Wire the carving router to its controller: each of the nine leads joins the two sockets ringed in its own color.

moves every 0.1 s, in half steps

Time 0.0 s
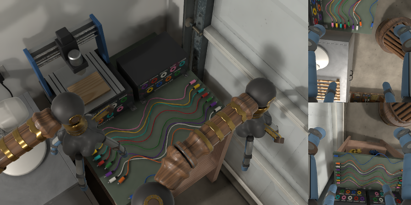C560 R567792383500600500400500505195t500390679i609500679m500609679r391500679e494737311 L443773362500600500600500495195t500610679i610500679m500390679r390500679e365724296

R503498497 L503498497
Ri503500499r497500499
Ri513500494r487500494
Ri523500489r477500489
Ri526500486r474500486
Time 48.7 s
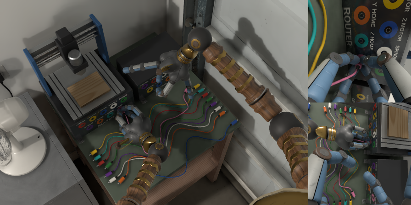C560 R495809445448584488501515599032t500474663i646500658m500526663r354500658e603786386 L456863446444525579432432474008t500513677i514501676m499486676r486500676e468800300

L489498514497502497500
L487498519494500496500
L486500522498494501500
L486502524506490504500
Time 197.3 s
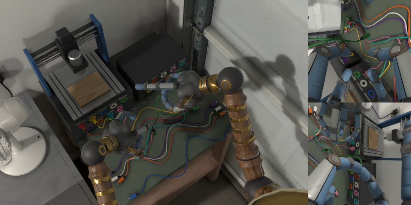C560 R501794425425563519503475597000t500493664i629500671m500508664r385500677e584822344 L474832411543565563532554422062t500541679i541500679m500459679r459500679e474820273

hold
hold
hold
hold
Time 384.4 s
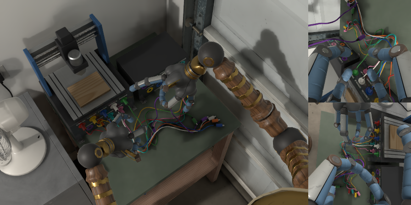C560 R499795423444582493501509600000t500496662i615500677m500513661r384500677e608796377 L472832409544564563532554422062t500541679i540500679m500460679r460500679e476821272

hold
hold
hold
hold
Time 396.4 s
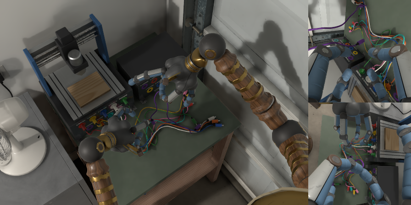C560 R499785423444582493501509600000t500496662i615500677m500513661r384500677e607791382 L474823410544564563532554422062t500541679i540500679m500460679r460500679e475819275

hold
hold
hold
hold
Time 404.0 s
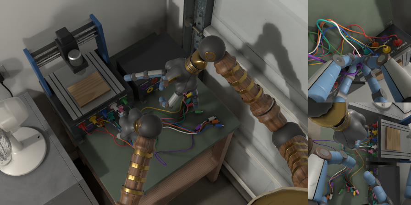C560 R499788423443582493501509600031t500475662i646500658m500525663r354500658e607793380 L464834413462582543424499435008t500513678i512501678m500486678r485500679e465808287

L461528480507528550500
L463528481507528550500
L463528481508526547500
L461530482509526544500
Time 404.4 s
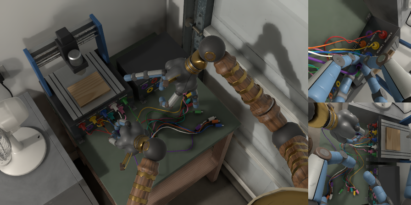C560 R499788423443582493501509600031t500475662i646500658m500525663r354500658e607793380 L455840411446562556417472451008t500513678i512501678m500486678r485500679e463817273

L459532487507524541500
L460534494505520535500
L461536500504516529500
L460538504504514524500
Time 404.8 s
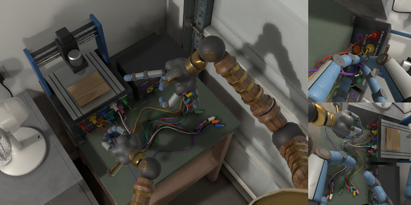C560 R499788422443582493501509600031t500475662i646500658m500525663r354500658e607793380 L446847410441544567421451463008t500513678i512501678m500486678r485500679e464822261

L459538507505514522500
L459538507504512520500e483496490
L459538507504512518500
L458538508504512518500
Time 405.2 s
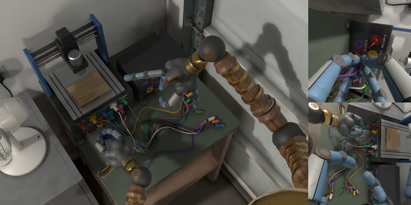C560 R499788423443582493501509600031t500475662i646500658m500525663r354500658e607793380 L437855413442533574427439469008t500513678i512501678m500486678r485500679e461822258

L458538510502512519500
L462534508501510517500
L477522503502506510500
L493506499
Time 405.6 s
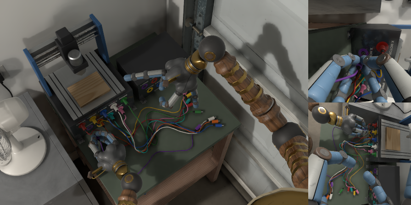C560 R499788423444582493501509600031t500475662i646500658m500525663r354500658e607793380 L430863415444525579432431473008t500513678i512501678m500486678r485500679e458821258

hold
hold
L497498499
R498498496 L489498509
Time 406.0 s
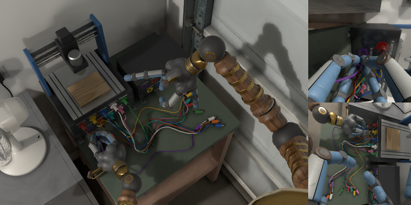C560 R499788422443582493501509600031t500475662i646500658m500525663r354500658e607793380 L430863415444525579432432473008t500513678i512501678m500486678r485500679e458821258

L480498520
L478498525
L480500524
L483498521500498500500
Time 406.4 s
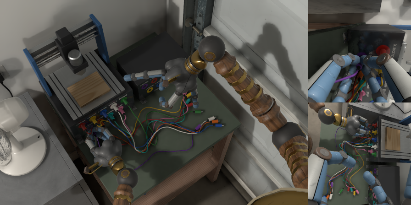C560 R499788423444582493501509600031t500475662i646500658m500525663r354500658e607793380 L425863421443524579432431473008t500514678i512501678m500486678r485500679e456817265

L487496515
L492496508
L493496503
hold
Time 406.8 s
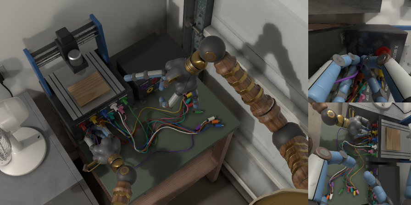C560 R499788422443582493501509600031t500475662i646500658m500525663r354500658e607793380 L424863423443525578433431473008t500513678i512501678m500486678r485499679e455816267

hold
L493496503
L490498507500500500500
L487500510
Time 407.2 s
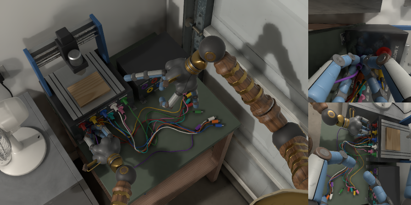C560 R499787422443582493501509600031t500475662i646500658m500525663r354500658e607793380 L424863423443525578433431473008t500513678i512501678m500486678r485500679e455816268

L486500513
L483498516497500497500
L480498520493498494500
L480500524497492497500
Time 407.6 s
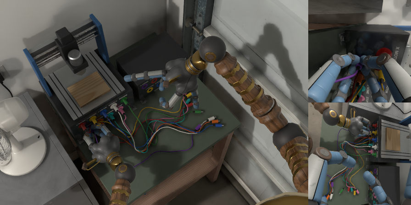C560 R499787422443582493501509600031t500475662i646500658m500525663r354500658e607793380 L424863424443527577432432473007t500513678i513501678m501486678r486499678e455815269

L481504526503490503500
L477506523510498507500
L474506520508508508500
L473504518498514501500
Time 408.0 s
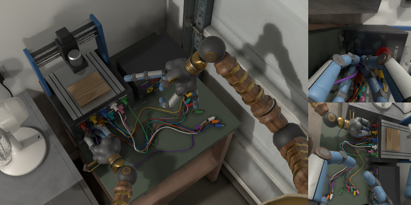C560 R499787422443582493501509600031t500475663i646500658m500525663r354500658e606793380 L424863424443519580435431470007t500513678i513501678m501486678r486500678e456814271

L471500519490514493500
L475498522490502493500
L480500524495492498500
L480502524497492499500
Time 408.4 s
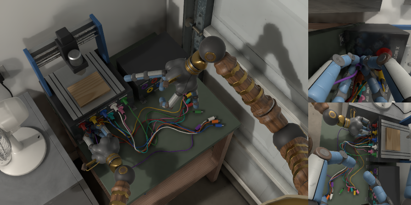C560 R499787422443582493501509600031t500475662i646500658m500525663r354500658e606793380 L424863424443524579433431472007t500513677i513501678m501486678r486499678e455815270

hold
hold
L488500507
L498498496
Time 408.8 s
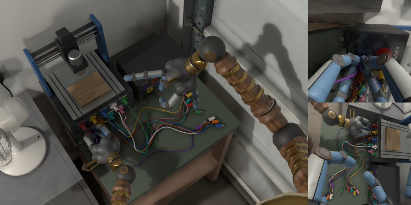C560 R499788423444582493501509600031t500475663i646500658m500525663r354500658e606793380 L424863424443524579433432472008t500513678i513501678m501486678r486499678e455815269

L499496494
L500496496
hold
hold
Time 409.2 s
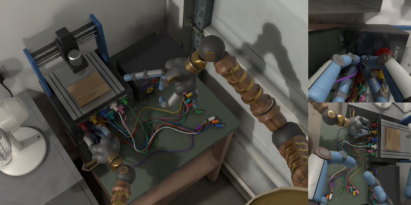C560 R499788423443582493501509600031t500475663i646500658m500525663r354500658e607793381 L424863424443524579433431473008t500513678i513501679m501486678r485499678e455816268

hold
R499524512500482485500e489464529 L495498504
R495550524502462469500e478432554 L491498508i469499478m499529480r530501479
R494560531503456466500e481406565 L491500508t500486491i478499485m499522486r522501486
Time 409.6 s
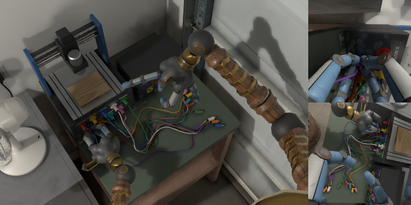C560 R499795425458589484483510598031t500475663i646500658m500525663r354500658e605786386 L424863424443524579433431473008t500513678i513501679m501486678r485499678e455815269

R497560532503456466500e488390567 L492500506t500498497i494499494m499506495r507501495
R508558534502456469500e483388560 L494498501t500506501i506499500m499495501r495501501
R516554532501458473500e468414542 L498498496t500507501i508499500m499494501r494501501
R524548531501460478500e467430530 L499496494t500508502i507499501m498494501r493501502
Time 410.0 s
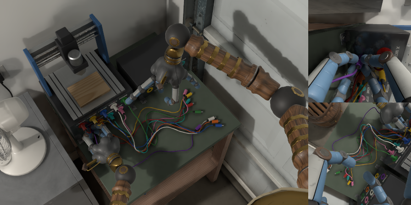C560 R502809433486596475455516588031t500475663i646500658m500525663r354500658e601764398 L424863424443525579432431473017t500518677i519500678m500481678r484500677e455816268

R534546529500460480500e468442523 L499494494t500507502i504500501m499496501r493501502
R544542531501462482500e469462514 L511490480i501500501m499497501r493500503
R551542532500462485500e476466510 L525484463t500504502r493500502
R558540531497462488500e483464512 L532472453t500499501i499500500m500501500r495500502e510522454
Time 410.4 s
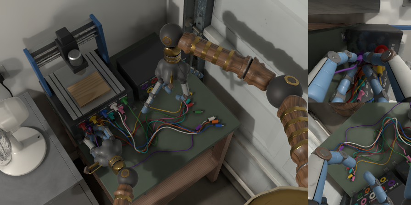C560 R513819441506596472433524570031t500475663i646500658m500525663r354500657e597754402 L427861419443525578432432473026t500524679i521500679m499478679r477500679e456819263

R564538531496462491500e485476506 L531462451t500497500r499500501e510520454
R567538532497462493500e488490503 L530452454r503500500
R565538533497464493500 L531444460499498498500t500498499r504500499
R565536533496464491500 L527446477492488482500
